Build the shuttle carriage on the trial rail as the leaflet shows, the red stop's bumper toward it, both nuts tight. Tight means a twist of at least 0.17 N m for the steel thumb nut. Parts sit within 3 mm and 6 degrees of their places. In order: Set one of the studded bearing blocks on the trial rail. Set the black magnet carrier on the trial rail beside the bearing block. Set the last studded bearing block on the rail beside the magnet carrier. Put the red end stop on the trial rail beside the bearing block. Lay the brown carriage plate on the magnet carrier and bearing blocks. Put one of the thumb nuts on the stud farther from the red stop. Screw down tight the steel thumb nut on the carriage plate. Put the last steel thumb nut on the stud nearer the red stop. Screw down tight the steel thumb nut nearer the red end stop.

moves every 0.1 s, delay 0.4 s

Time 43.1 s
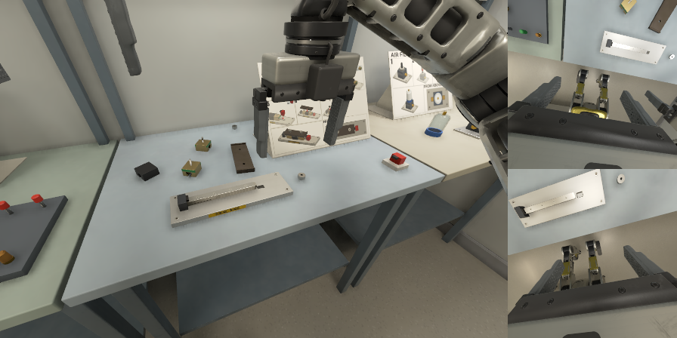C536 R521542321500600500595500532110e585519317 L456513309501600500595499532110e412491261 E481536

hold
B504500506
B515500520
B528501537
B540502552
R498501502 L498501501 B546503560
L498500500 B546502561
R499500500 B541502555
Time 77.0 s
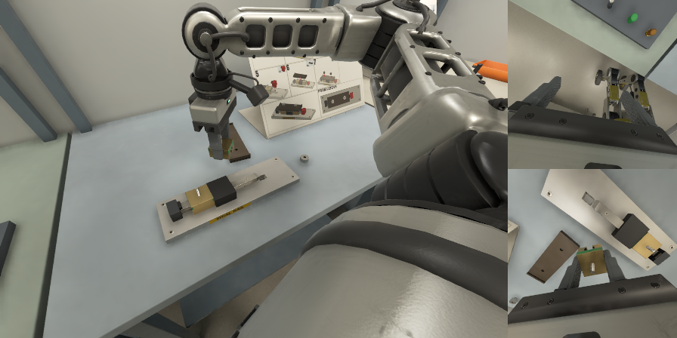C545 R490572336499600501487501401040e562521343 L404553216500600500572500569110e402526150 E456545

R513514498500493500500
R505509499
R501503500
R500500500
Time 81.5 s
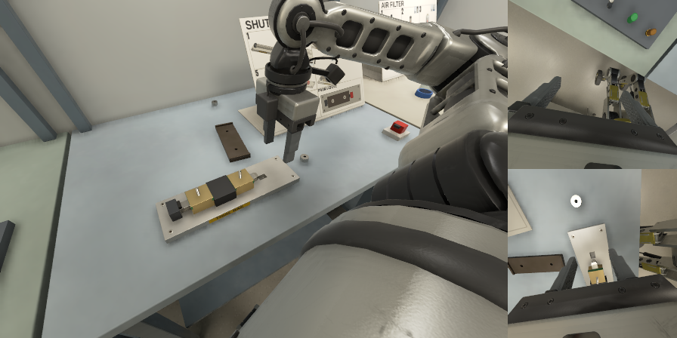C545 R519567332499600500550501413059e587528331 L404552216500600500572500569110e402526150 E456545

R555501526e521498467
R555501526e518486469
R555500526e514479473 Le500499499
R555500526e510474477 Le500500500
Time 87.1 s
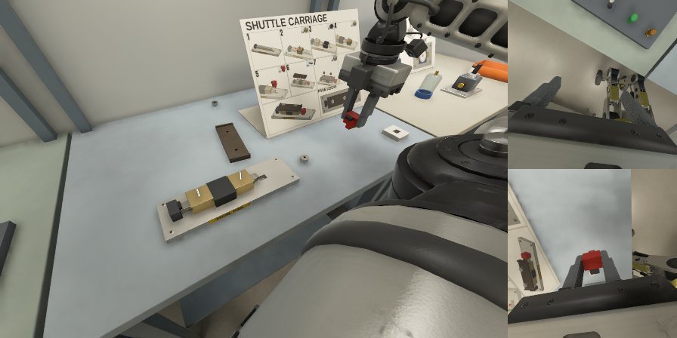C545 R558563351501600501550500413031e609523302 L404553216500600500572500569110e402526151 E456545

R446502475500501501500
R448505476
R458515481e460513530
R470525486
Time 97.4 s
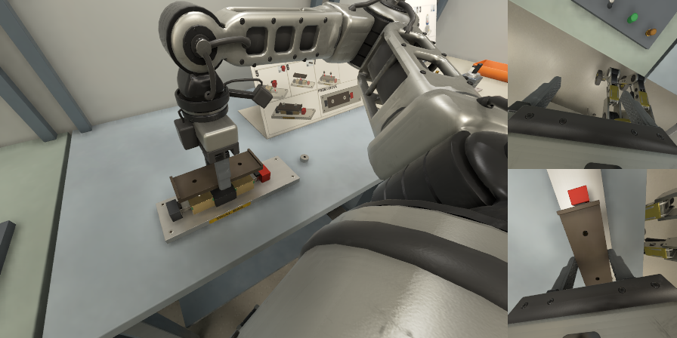C545 R487571316500600500549500413056e553520345 L404552216500600500572500569110e402527151 E456545

R500508500
R500509500
R500507500
R500505500
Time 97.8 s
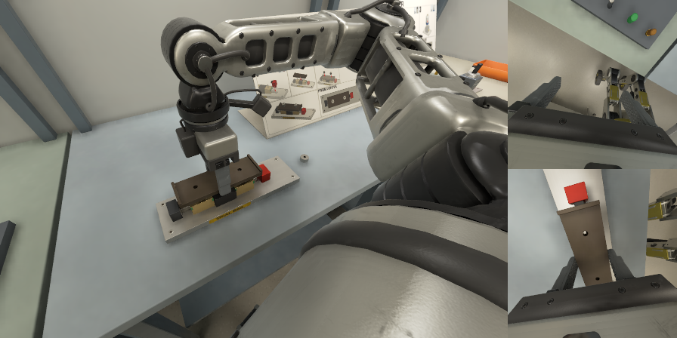C545 R487574316500600500549500413056e552522345 L404552216500600500572500569110e402527151 E456545

hold
hold
hold
R500499500
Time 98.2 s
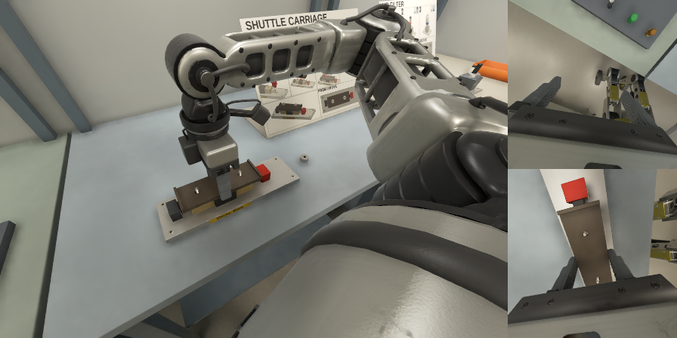C545 R487578316500600500549500413056e552523345 L404552216500600500572500569110e402527151 E456545

hold
hold
hold
R500500500500500500516
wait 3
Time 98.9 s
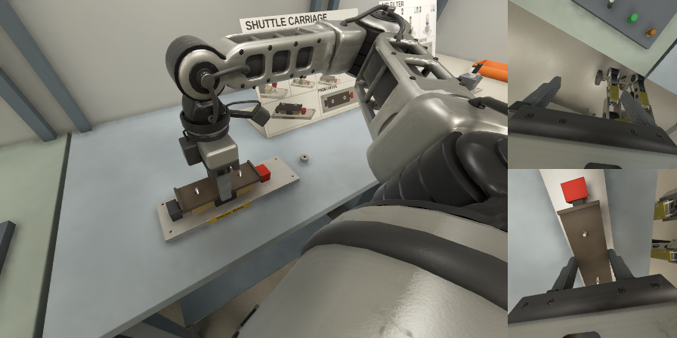C545 R487578316500600500549500413056e552524345 L404552216500600500572500569110e402527151 E456545

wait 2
R500490500
R500481501500502500476
R497478509499508502500
R495481520498515504500
R493487529498522505500
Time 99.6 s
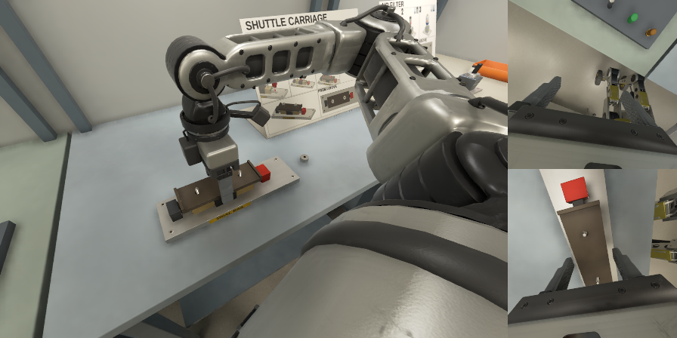C545 R487578316500600500549500413072e552524345 L404552216500600500572500569110e402527151 E456545

R492494535499527506500
R490499542499529507500
R490500547499529508500
R490500549501529507500
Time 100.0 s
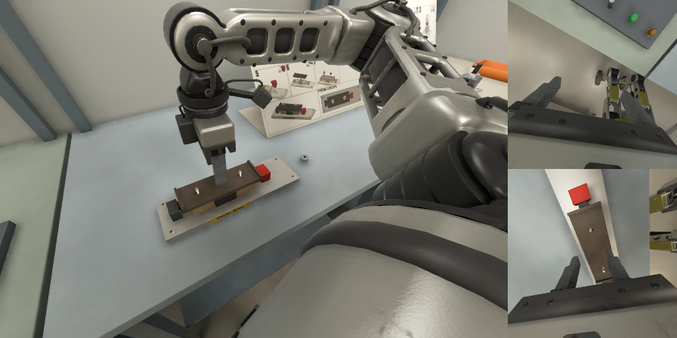C545 R486569320497600499538500408048e555521344 L404552216500600500572500569110e402527151 E456545

R489499549502529507500e504498499
R489500550502529507500
R490499551503529507500
R490500550504529507500
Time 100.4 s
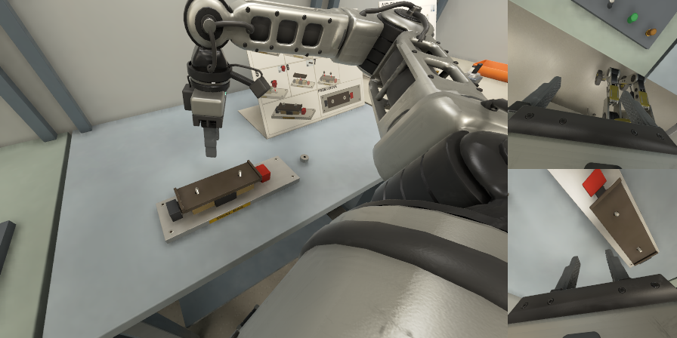C545 R482568337487599500498499400048e560523344 L404552216500600500572500569110e402527151 E456545

R490499550505529506500
R490499551506529506500
R490500551506529505500
R491500551507529504500
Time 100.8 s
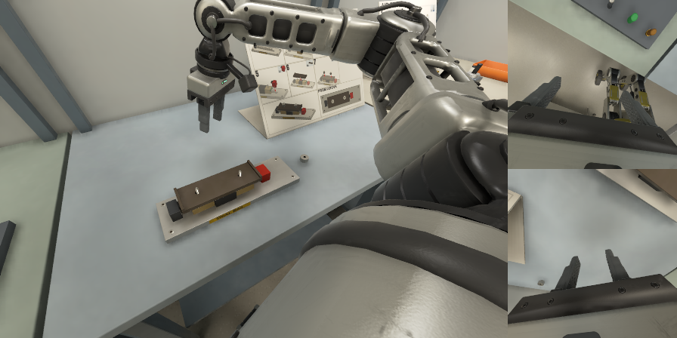C545 R477568359479597510455499411048e560523344 L404552216500600500572500569110e402527151 E456545

R492499551507529504500
R492499551507529503500
R493499549508529502500
R494501543508528501500
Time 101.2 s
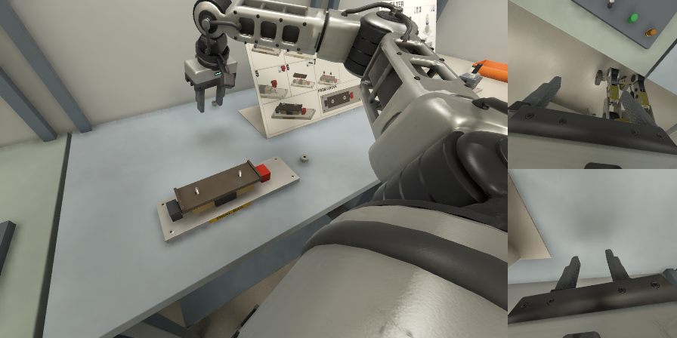C545 R474568381479594526421500438048e554524345 L404552216500600500572500569110e402527151 E456545

R495504536508525501500
R496509525505516501500
R496513515
R498509508
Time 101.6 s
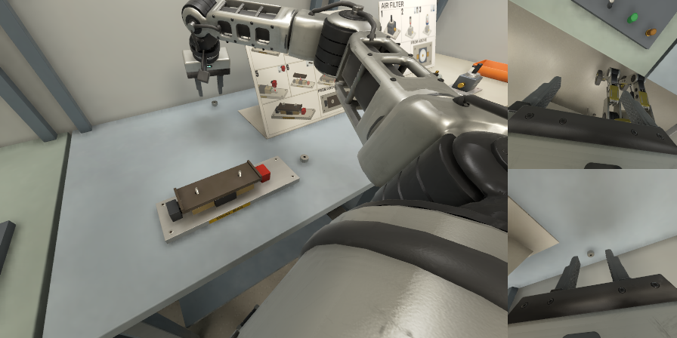C545 R471567403490590542403500477048e540523346 L404552216500600500572500569110e402527151 E456545

R498504503
hold
hold
hold
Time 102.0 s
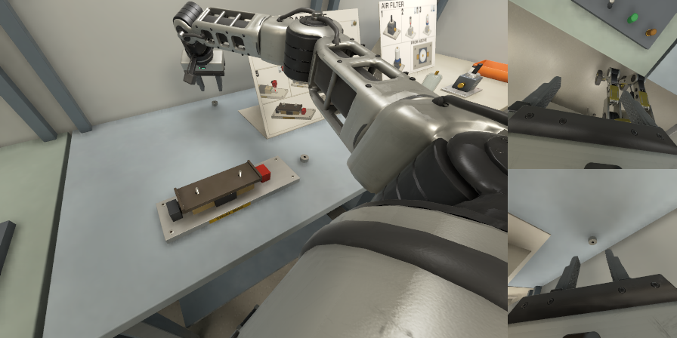C545 R470571415501587549400500502048e527525345 L404552216500600500572500569110e402527151 E456545

hold
hold
R500509504
R500519508
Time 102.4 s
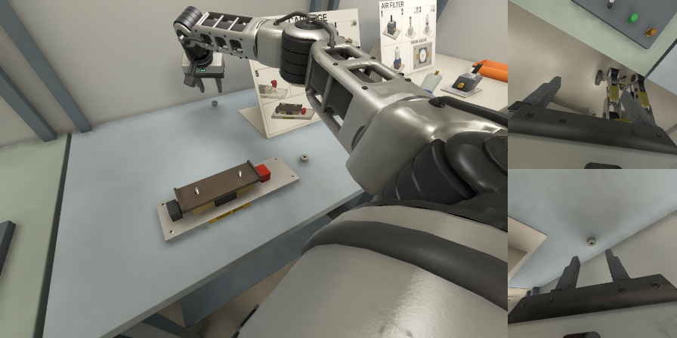C545 R469572416500587550400500501048e526526345 L404552216500600500572500569110e402527151 E456545

R500526510
R500525510
R500522509
R499517507
R499509504
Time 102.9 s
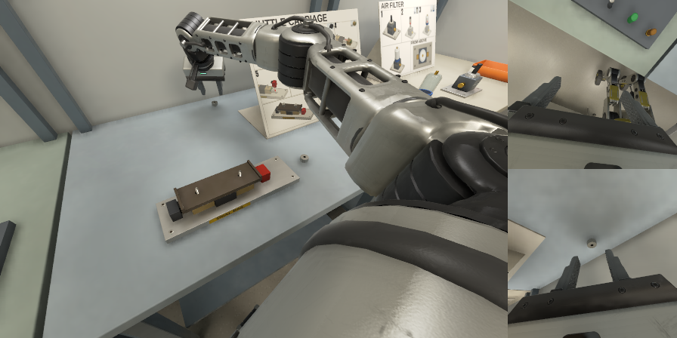C545 R469576418500587550400500502048e525528344 L404552216500600500572500569110e402527151 E456545

R500503501
hold
R501500500501500500460
R500500500501500499460
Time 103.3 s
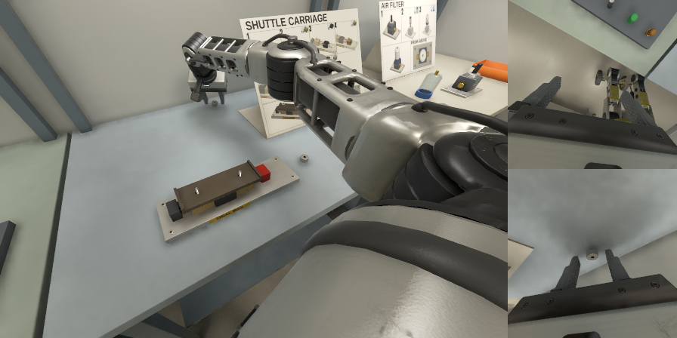C545 R469585421500587550400500501048e520533343 L404552216500600500572500569110e402527151 E456545

R500499500500500500460
R499500500500500500479
hold
hold
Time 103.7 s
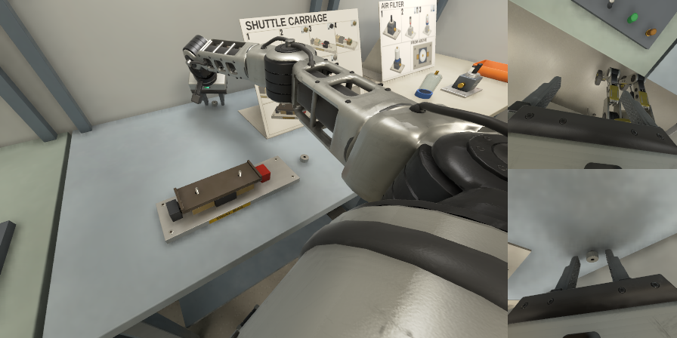C545 R469586422500587550400500501048e520534343 L404552216500600500572500569110e402527151 E456545

hold
R500489500
R500477499500497500500
R498466495499484500500
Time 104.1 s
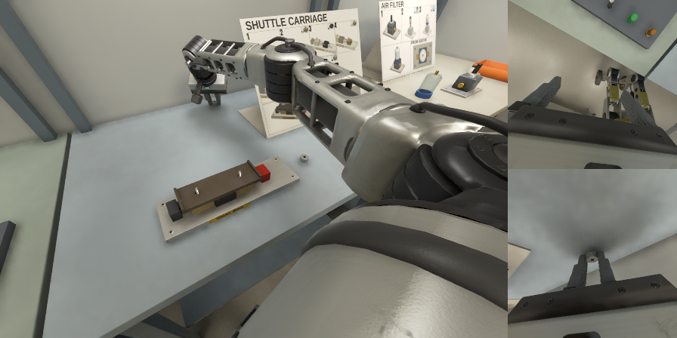C545 R469586422501586550400500501021e520534343 L404552216500600500572500569110e402527151 E456545

R495461490499470500500
R493464479500460500500e543483507
R491473465500455500500
R490486452499453500500
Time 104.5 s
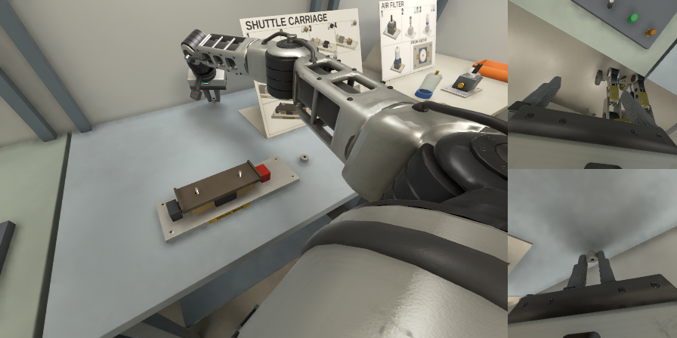C545 R469581422500586551400500500021e521531343 L404552216500600500572500569110e402527151 E456545

R489494443499453500500
R490499437499453500500
R492500434499452500500
R495500434499452500500
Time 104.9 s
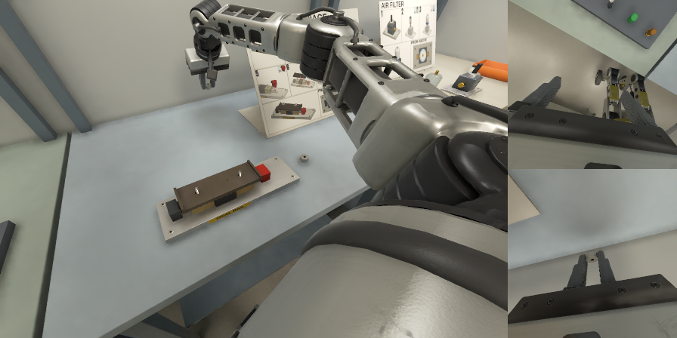C545 R466567413474586543415501448021e538525346 L404552216500600500572500569110e402527151 E456545

R499500434499453500500
R503501434499453500500
R507501435499452500500
R511501436499452499500e499501500
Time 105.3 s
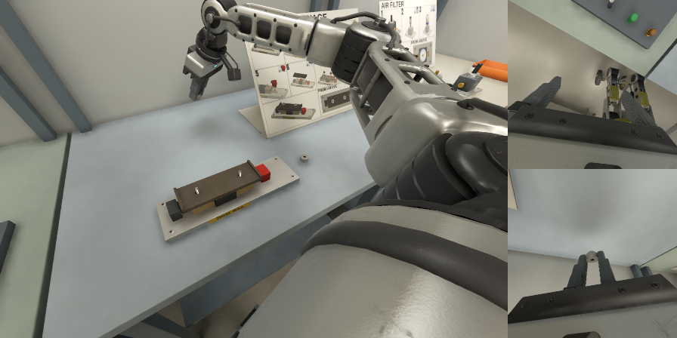C545 R462565390455587521460501408021e552527346 L404552216500600500572500569110e402527151 E456545

R514500436499453499500
R518500437499453499500
R520500439499453499500
R520500442499455499500
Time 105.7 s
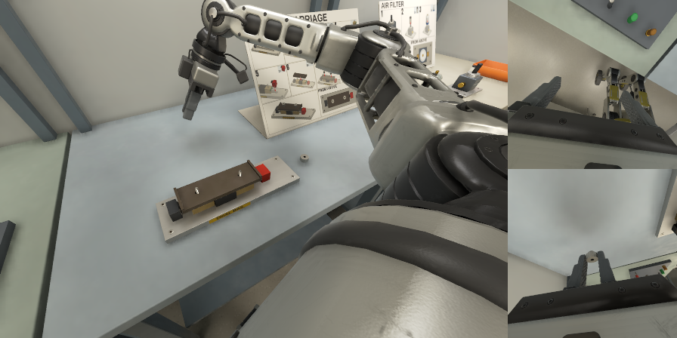C545 R463565359453587482537501407021e556530345 L404552216500600500572500569110e402527151 E456545

R519500449499459499500
R515500462499469499500e486497501
R509500475499480499500e489497501
R504500487499490499500
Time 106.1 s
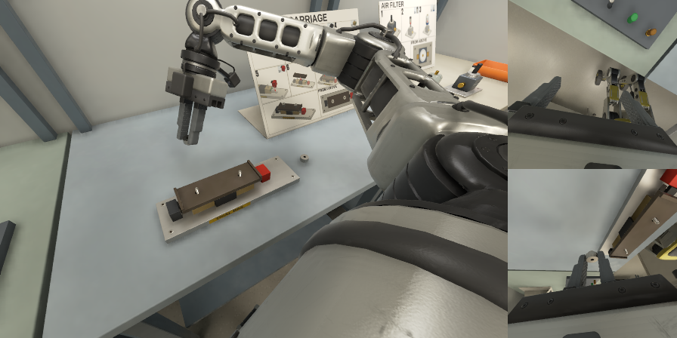C545 R470564332476587457588501453021e553531346 L404552216500600500572500569110e402527151 E456545

R502500495500496500500
R501501499500499500500
hold
hold
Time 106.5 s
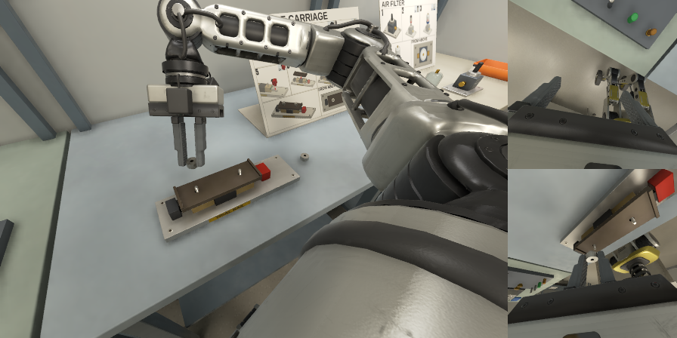C545 R476564315499587450600500498021e548530346 L404552216500600500572500569110e402526151 E456545

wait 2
R500506495
R500511491
R501512490
R501511492
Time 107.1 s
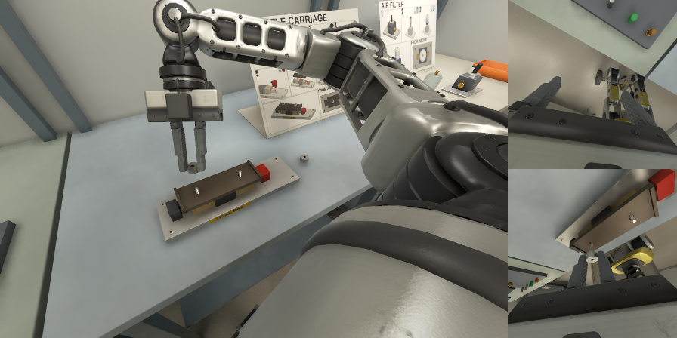C545 R477564314501587450600500502021e547530346 L404552216500600500572500569110e402527151 E456545

R501510495
R500508498
R500507500
R500506500
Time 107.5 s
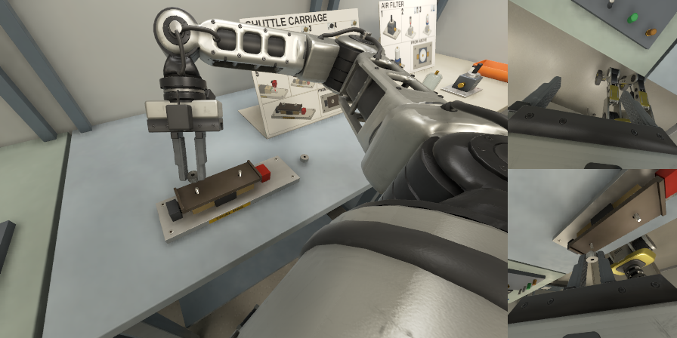C545 R477568311501587450600500502021e547532346 L404552216500600500572500569110e402527151 E456545

R500504500
hold
hold
R500500500500500500515
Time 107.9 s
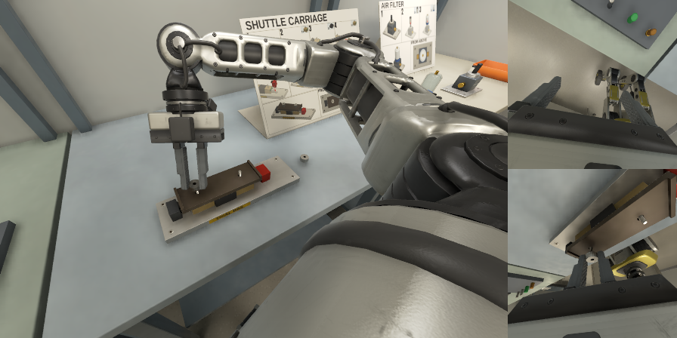C545 R477572309501587450600500502021e547533346 L404552216500600500572500569110e402527151 E456545

hold
hold
hold
R500500500501500500500
